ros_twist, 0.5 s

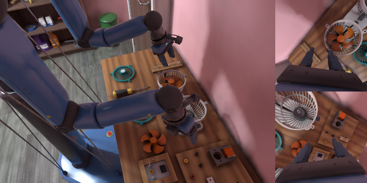R 483 -262 147, 28 -3 -96, 65 -73 21, 73. L 507 113 177, 32 3 -95, -71 -66 -26, 47. Base. Camera 335 -557 768, 1 64 -76, 99 -11 -8

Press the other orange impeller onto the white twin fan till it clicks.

right_twist: {linear: {x: -0.162, y: 0.080, z: -0.124}, angular: {x: -0.04, y: 0.43, z: 0.49}}
right_gripper: {position: 0.047}
left_twist: {linear: {x: 0.000, y: 0.227, z: 0.014}, angular: {x: 0.06, y: -0.93, z: 0.05}}
left_gripper: {position: 0.047}
cmd_vel: {linear: {x: 0.000, y: 0.000}, angular: {z: 0.000}}
